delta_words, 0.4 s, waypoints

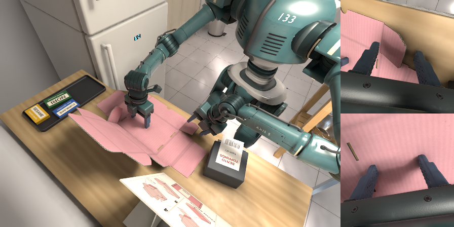R -89 632 472, -2 100 -2, 76 0 -65, 70. L 137 606 430, -34 90 27, 69 44 -58, 60. Base. Camera 647, 4 78 63, 100 -6 0

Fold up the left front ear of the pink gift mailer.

R down 16 tipaway 0 open 1 L left 25 down 2 away 18 tipaway 7 tipleft 8 close 18 B500500500
